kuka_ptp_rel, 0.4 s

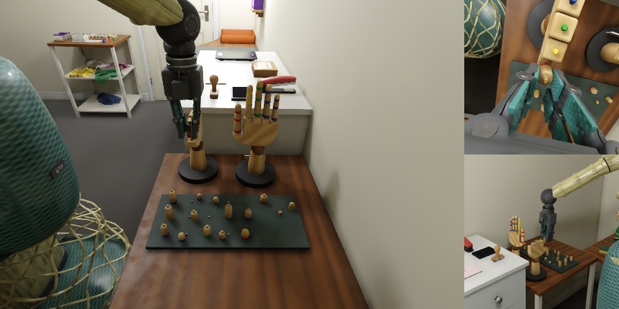R joints 159 13 39 114 -26 -59 141, 577 -2 209, 1 0 -100, 100 -4 1, 18. Torso joints 418. Base. Camera 674 -525 506, 2 81 -58, 100 -1 2

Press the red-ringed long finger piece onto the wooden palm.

PTP_REL {A1 -0.39, A2 -0.64, A3 -0.06, A4 0.03, A5 0.11, A6 0.77, A7 0.13}
GRIP(0.0)
